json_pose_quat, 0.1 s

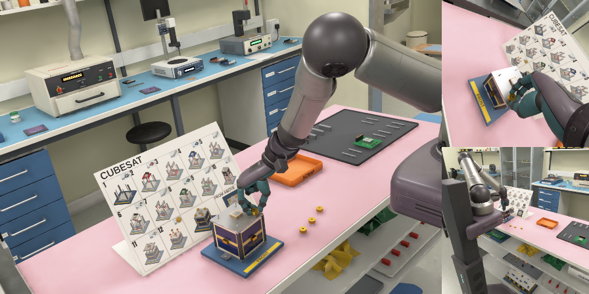R 470 234 987, 0 -2 -100, 77 63 -1, 6, tips 13 36 123, 24 62 126, 5 51 123, -10 42 57, -22 41 51. Base. Camera -224 833 1585, 73 -55 -41, -64 -75 -14
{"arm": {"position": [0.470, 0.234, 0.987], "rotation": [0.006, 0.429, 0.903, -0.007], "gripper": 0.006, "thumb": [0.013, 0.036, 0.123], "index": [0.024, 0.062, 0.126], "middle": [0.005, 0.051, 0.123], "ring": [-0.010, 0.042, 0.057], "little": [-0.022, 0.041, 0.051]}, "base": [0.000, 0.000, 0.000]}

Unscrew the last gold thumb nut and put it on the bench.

{"arm": {"position": [0.465, 0.238, 0.987], "rotation": [-0.002, 0.124, 0.992, -0.001], "gripper": 0.000, "thumb": [0.018, 0.055, 0.115], "index": [0.021, 0.046, 0.120], "middle": [0.005, 0.046, 0.121], "ring": [-0.011, 0.043, 0.056], "little": [-0.021, 0.041, 0.051]}, "base": [0.000, 0.000, 0.001]}
